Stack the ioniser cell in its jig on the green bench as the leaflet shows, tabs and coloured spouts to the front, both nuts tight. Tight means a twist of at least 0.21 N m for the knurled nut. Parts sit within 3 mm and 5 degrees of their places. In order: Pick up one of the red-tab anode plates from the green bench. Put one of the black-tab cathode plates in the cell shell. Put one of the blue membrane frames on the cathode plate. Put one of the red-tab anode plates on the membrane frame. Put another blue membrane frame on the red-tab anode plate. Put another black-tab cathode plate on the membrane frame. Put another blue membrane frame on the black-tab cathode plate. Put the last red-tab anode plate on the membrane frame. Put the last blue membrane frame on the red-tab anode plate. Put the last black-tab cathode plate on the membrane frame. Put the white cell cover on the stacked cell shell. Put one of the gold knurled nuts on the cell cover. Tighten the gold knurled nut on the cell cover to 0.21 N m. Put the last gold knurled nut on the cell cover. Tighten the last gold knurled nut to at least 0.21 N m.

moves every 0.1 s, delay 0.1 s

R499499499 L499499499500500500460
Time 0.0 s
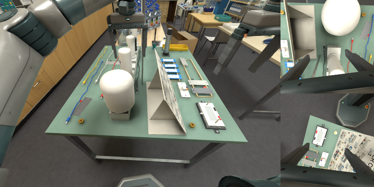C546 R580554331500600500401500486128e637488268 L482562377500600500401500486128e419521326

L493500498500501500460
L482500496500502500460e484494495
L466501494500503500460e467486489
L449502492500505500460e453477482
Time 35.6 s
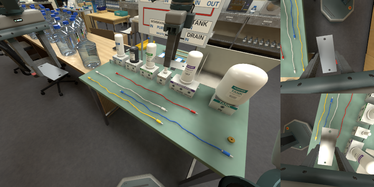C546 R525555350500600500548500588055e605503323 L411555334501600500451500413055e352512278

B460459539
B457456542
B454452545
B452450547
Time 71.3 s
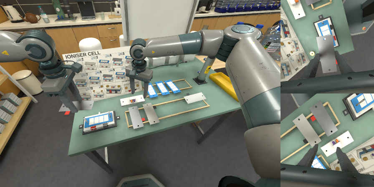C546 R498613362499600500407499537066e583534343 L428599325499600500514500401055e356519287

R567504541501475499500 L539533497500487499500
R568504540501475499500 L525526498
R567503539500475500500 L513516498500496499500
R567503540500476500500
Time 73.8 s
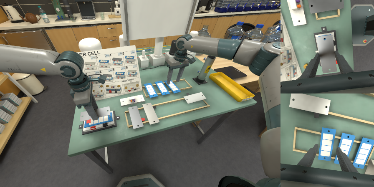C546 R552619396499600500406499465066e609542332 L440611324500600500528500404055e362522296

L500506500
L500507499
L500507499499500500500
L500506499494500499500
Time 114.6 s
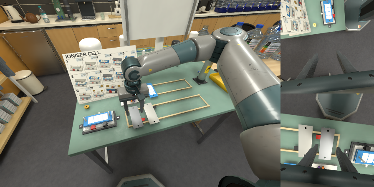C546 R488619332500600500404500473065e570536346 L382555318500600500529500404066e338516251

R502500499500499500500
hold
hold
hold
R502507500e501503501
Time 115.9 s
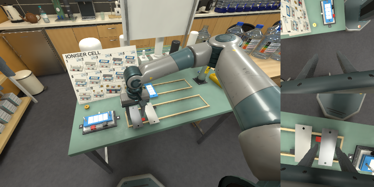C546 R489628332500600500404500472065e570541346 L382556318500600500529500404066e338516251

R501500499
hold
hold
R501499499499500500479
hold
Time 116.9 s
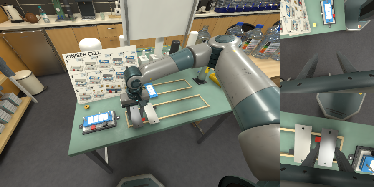C546 R489629332500600499404500472055e570542347 L382556318500600500529500404066e338516251

R494459499501524500500
R486454497500534500500e487468497
R477456496500541500500
R467464494500544500500
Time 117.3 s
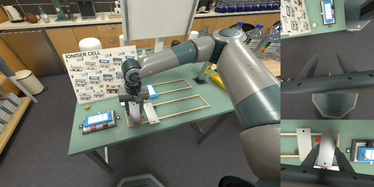C546 R487619332500600500400500491055e569535346 L382556318500600500529500404066e338516251

R457473492500545500500
R447481490500545501500
R440488489500545501500e438487497
R435493489500545501500e433489494
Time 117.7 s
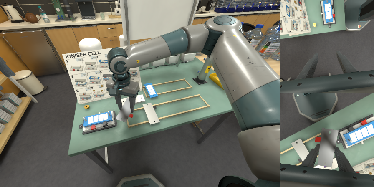C546 R474609330501600500409501542055e553526345 L382555318500600500529500404066e338516251

R432495489500546501500
R434498489501546500500
R438499489501546501500
R448503491501541501500
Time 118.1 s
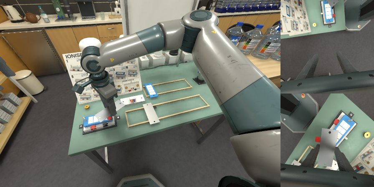C546 R454608327501600499439501579055e533524342 L382556318500600500529500404066e339516251

R461507493501533501500
R475509495500522501500
R487507497
R495503498500506501500
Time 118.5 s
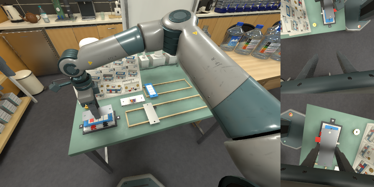C545 R441610325501600500469501595055e523524340 L383555318500600500529500404066e339516251

hold
hold
hold
hold
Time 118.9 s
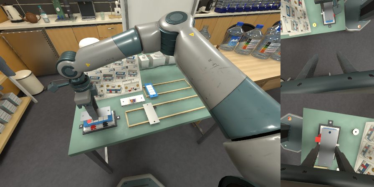C545 R440611324500600500472500596055e522525339 L382555318500600500529500404066e339516251

R500500500
R500502500501499500500
R499504500
R500505500
R500506500
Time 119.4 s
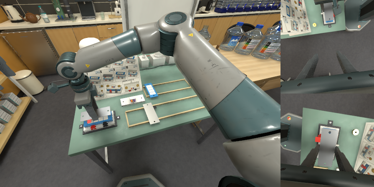C546 R440612325500600500471500596055e522525339 L382555318500600500529500404066e339516251

R501507500
R501507499497500499500
R501506500493500498500
R501505500489500497500
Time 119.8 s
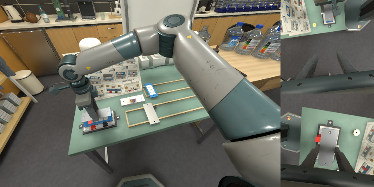C545 R440614325501600498471502596055e521527340 L382555318500600500529500404066e339516251

R500504501488500496500
R500505501489500497500
R500506501
R501506501
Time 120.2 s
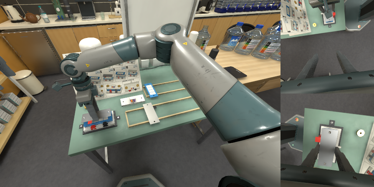C545 R440615325505599486472514595055e520532341 L382555318500600500529500404066e339516251

R501507501
R501507501503499501500
R501506500506499502500
R501506500509499503500
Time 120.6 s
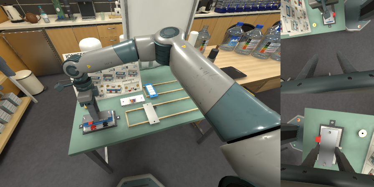C545 R440618325505599486472515595055e520534341 L382555318500600500529500404066e339516251

R501505500510499503500
R501505499510500503500
R501505499509500503500
R501506499507500502500
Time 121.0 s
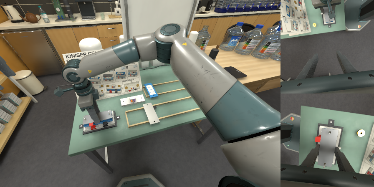C545 R440620325502600496472504596055e520532340 L382555318500600500529500404066e339516251

R501505499
R501503499503500501500
hold
R501500499
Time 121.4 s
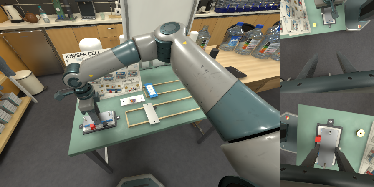C546 R440621325501600500472500596055e520531340 L382555318500600500529500404066e339516251

hold
hold
R501500499500500500510
hold
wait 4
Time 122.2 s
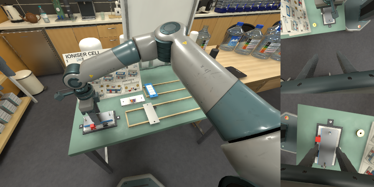C545 R440622325500600500472500596065e520531340 L382555318500600500529500404066e339516251

R501496499500499500500
R502486500500497500500
R506475503500492500500e506486499
R517466512500482500500e519481502
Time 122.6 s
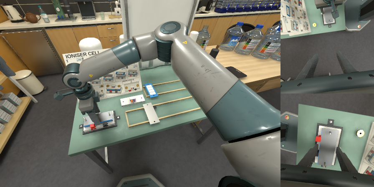C546 R440620325501600500470500595065e520531340 L382555318500600500529500404066e339516251

R530465523500473500500e535485507
R544474535500466500500e549492511
R554485543500464500500
R560496548500464500500
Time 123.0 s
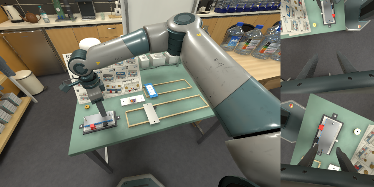C545 R448611332500600501446500584065e529526342 L383556318500600500529500404066e339516251

R562501549500465500500
R563504550500466499500
R563505550500467499500
R563505550500467499500
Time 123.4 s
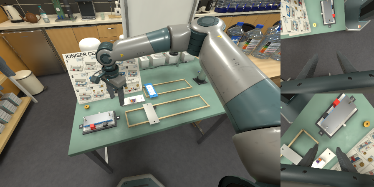C546 R466611347500600500419499559065e548528345 L382556318500600500529500404066e339516251

R563505550500467499500
R563505550500467500500
R563505550500467500500e548511496
R563506550500467500500
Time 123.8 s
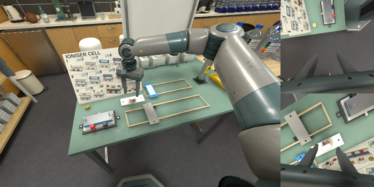C546 R487613364500600500403500524065e570534346 L382556318500600500529500404066e338516251

R562505550501466499500
R561506548501466499500
R556508544501467499500
R545511535501473500500
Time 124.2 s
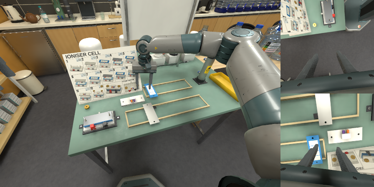C546 R505615380500600500401500489065e582537344 L382556318500600500529500404066e338516251

R532513524501480500500
R518509513
hold
hold
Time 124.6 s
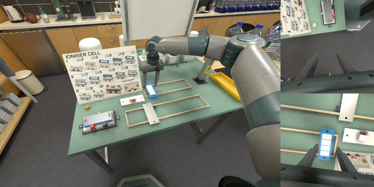C546 R512618386500600500404500472065e586540343 L382556318500600500529500404066e338516250

R502500500
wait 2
R502507499
R503514499499500500500
R504521499
